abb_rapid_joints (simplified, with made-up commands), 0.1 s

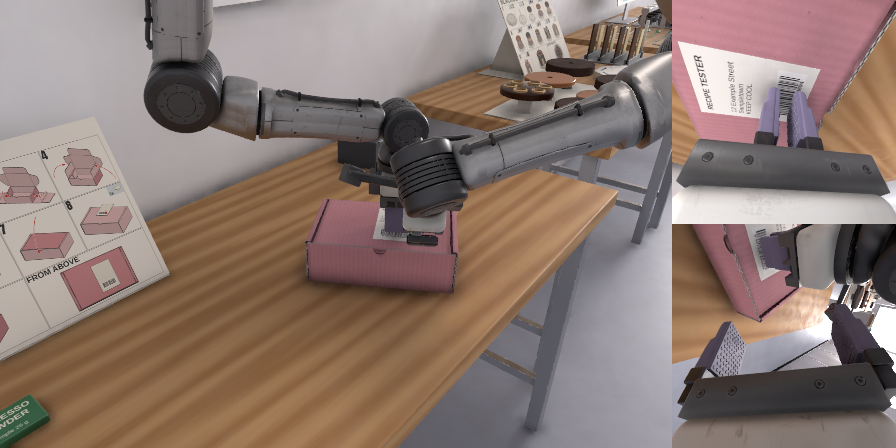R joints -43 6 -65 93 -90 -86 21, -18 -17 991, 71 -35 -61, 55 -27 79, 94. L joints 17 13 -101 97 14 -81 -17, 98 -28 900, 0 0 -100, -90 44 0, 12. Torso joints 653. Base. Camera -633 305 1351, 83 -25 -49, -30 -95 -1
T_ROB_R: MoveAbsJ [-43.3,6.5,-64.9,92.6,-89.9,-85.5,21.0], v10, fine, tool0;
T_ROB_R: g_MoveTo 93.5;
T_ROB_L: MoveAbsJ [16.7,12.6,-101.4,96.6,14.0,-81.3,-17.1], v10, fine, tool0;
T_ROB_L: g_MoveTo 12.4;
Set_torso [652.5];
Set_base [0.0,0.0,0.0];

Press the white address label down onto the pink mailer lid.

T_ROB_R: MoveAbsJ [-43.3,6.5,-64.9,92.5,-89.8,-85.5,21.1], v20, fine, tool0;
T_ROB_L: MoveAbsJ [15.9,12.9,-101.9,95.8,13.1,-80.2,-16.8], v150, fine, tool0;
Set_base [0.1,0.0,0.0];
